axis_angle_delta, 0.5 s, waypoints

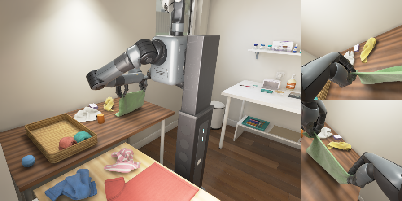R 439 -138 914, 0 0 -100, 99 15 0, 0, tips 15 35 125, 24 51 125, 6 52 125, -13 47 121. L 453 63 915, 1 0 -100, -91 -40 -1, 0, tips 18 -43 121, 25 -58 125, 6 -56 123, -13 -52 121. Base. Camera -560 910 1378, 61 -70 -36, -75 -66 2

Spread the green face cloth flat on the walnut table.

right position: -2.2 0.1 -2.3; rotation: 0.01 0.52 -0.85 1.9; thumb: 0.4 2.5 -0.9; index: -0.1 -1.4 -0.6; middle: 0.0 -0.7 -0.4; ring: 0.0 0.0 0.0
left position: -2.1 0.1 -2.2; rotation: -0.02 0.24 -0.97 3.1; thumb: 0.1 -1.2 -0.5; index: -0.1 1.1 -0.4; middle: 0.0 0.3 -0.1; ring: 0.0 -0.1 0.0
base: 0.0 0.0 0.0
